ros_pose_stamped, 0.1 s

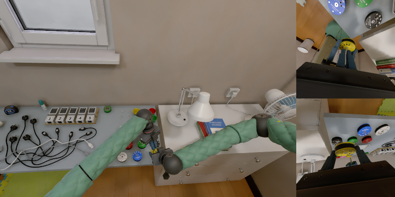R 523 249 918, 61 20 -76, -31 95 0, 59. L 533 263 958, -35 -29 -89, 64 -77 0, 5. Camera 166 377 1719, 70 -10 -70, -8 -99 7
right_pose: {position: {x: 0.5231, y: 0.2485, z: 0.9177}, orientation: {x: -0.146, y: 0.928, z: 0.055, w: 0.339}}
right_gripper: {position: 0.0589}
left_pose: {position: {x: 0.5329, y: 0.2626, z: 0.9576}, orientation: {x: 0.914, y: 0.333, z: -0.219, w: 0.080}}
left_gripper: {position: 0.0055}

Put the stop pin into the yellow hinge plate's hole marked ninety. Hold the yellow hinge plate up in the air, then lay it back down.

right_pose: {position: {x: 0.5231, y: 0.2485, z: 0.9179}, orientation: {x: -0.146, y: 0.928, z: 0.055, w: 0.339}}
right_gripper: {position: 0.0446}
left_pose: {position: {x: 0.5321, y: 0.2626, z: 0.9515}, orientation: {x: 0.914, y: 0.333, z: -0.219, w: 0.080}}
left_gripper: {position: 0.0000}
